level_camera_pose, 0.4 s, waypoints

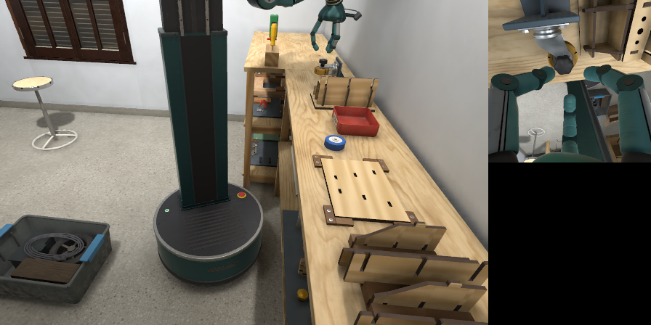R 321 249 1173, -8 99 -9, -64 -12 -76, 44, tips 0 -31 152, 26 15 153, -26 15 153. Base. Camera 1244, 1 56 83, 100 -3 0
R580562543492599491436488424044t500500500i500500500m500500500 B500500500

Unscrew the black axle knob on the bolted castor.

R582574544489599491424486437044
